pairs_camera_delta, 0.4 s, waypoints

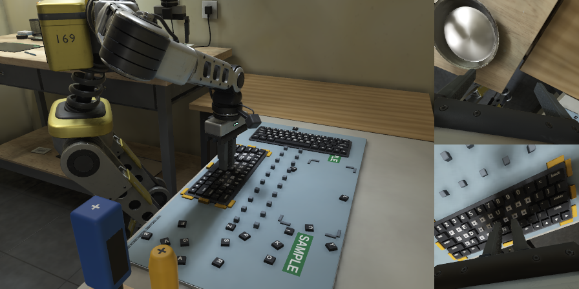R 23 44 866, 0 91 42, -59 34 -73, 18. L -174 -403 1362, 0 90 43, 98 8 -18, 110. Base. Camera 452, 0 -90 -43

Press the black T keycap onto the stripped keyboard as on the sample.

R: position x=+74 y=-5 z=+9 rotation rx=+0.1 ry=+37.8 rz=+18.0 | L: position x=+0 y=+0 z=+0 | base forward=+0 left=+0 turn_left=+0.0
